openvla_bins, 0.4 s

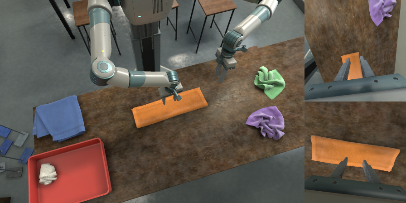R 106 -6 1221, 4 41 91, -95 31 -10, 60. L 387 -141 1146, 1 60 80, 26 77 -58, 39. Base. Camera 1238, -4 -40 -91

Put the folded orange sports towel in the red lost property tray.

133 145 166 127 129 130 125 128 128 128 128 128 128 78 128 128 128
